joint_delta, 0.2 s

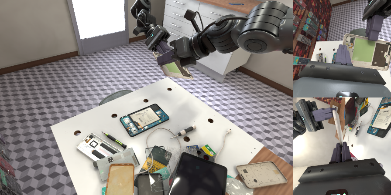R joints -5 56 -40 121 -29 9 -92, 289 -63 218, 17 92 -34, 40 -38 -83, 8. L joints 51 50 -86 124 -23 -20 -150, 377 -2 253, 26 -75 -61, -92 2 -40, 0. Torso joints 528. Camera 723 353 520, -47 -58 -66, -80 60 5

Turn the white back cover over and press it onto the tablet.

R500500500500500500500497 L500500500500500500501501
